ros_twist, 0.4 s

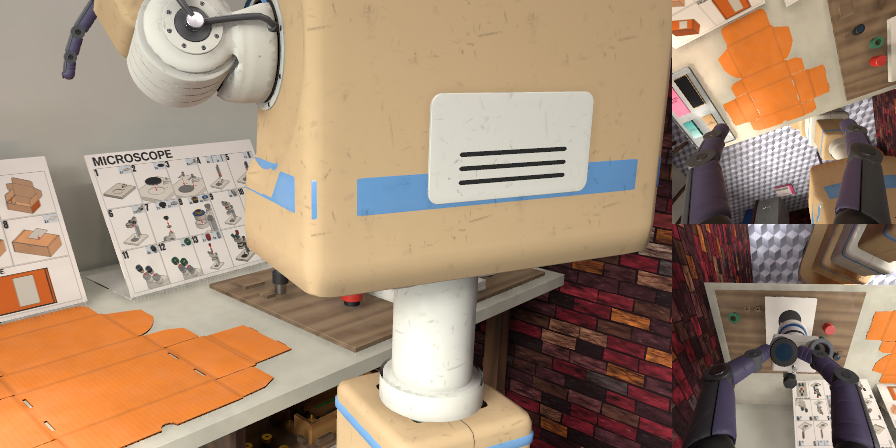R 398 -306 370, 6 2 -100, -30 95 0, 26, tips 0 -21 146, 0 21 146. L 350 291 438, 0 0 -100, 0 -100 0, 126, tips 0 75 146, 0 -74 147. Base. Camera -620 418 452, 88 -41 -24, -42 -91 1

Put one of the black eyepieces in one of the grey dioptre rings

right_twist: {linear: {x: 0.007, y: -0.007, z: -0.022}, angular: {x: -0.01, y: -0.02, z: 0.00}}
right_gripper: {position: 0.011}
right_thumb: {thumb_x: 0.000, thumb_y: 0.000, thumb_z: 0.000}
right_index: {index_x: 0.000, index_y: 0.000, index_z: 0.000}
left_twist: {linear: {x: 0.000, y: 0.000, z: 0.000}, angular: {x: 0.00, y: 0.00, z: 0.00}}
left_gripper: {position: 0.126}
left_thumb: {thumb_x: 0.000, thumb_y: 0.000, thumb_z: 0.000}
left_index: {index_x: 0.000, index_y: 0.000, index_z: 0.000}
cmd_vel: {linear: {x: 0.000, y: 0.000}, angular: {z: 0.000}}
